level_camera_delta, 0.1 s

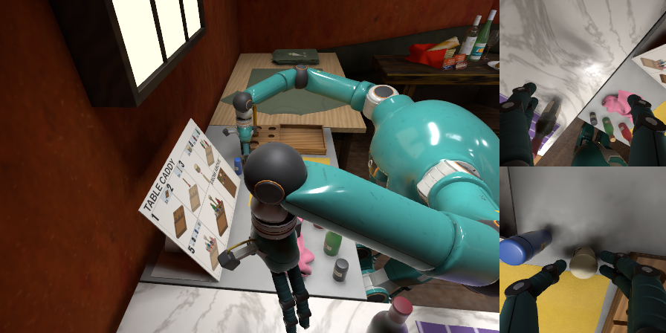R -41 675 946, 1 100 -1, -7 1 100, 47, tips 0 -32 145, 12 32 146, -12 32 146. L 21 445 262, 0 100 1, -44 -1 90, 126, tips 0 75 145, 12 -74 147, -12 -74 147. Base. Camera 711, -2 61 79, 100 4 0

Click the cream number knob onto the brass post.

R500510500500500500501t500499500i500500500m500500500 L500500500
